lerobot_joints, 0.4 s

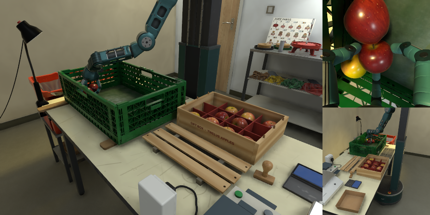R joints 30 22 57 -54 -56 -86, 467 -332 67, 19 -24 -95, 15 96 -22, 63, tips 0 -40 152, 33 19 152, -36 21 152. Torso joints 765. Base. Camera 893 797 532, -59 -67 -45, -75 67 0
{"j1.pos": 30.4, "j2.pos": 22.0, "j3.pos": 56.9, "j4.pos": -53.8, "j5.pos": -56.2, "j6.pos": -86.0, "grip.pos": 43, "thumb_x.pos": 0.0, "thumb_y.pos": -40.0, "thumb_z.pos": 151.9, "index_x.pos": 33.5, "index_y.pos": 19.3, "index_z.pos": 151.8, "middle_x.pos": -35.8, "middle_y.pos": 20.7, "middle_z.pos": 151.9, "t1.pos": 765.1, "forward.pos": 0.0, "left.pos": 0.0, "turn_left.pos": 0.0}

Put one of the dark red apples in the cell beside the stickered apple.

{"j1.pos": 29.0, "j2.pos": 18.0, "j3.pos": 74.5, "j4.pos": -47.6, "j5.pos": -65.3, "j6.pos": -99.0, "grip.pos": 33, "thumb_x.pos": 0.0, "thumb_y.pos": -25.0, "thumb_z.pos": 148.0, "index_x.pos": 14.4, "index_y.pos": 8.9, "index_z.pos": 145.3, "middle_x.pos": -15.8, "middle_y.pos": 9.2, "middle_z.pos": 145.3, "t1.pos": 765.2, "forward.pos": -0.1, "left.pos": 0.0, "turn_left.pos": 0.0}
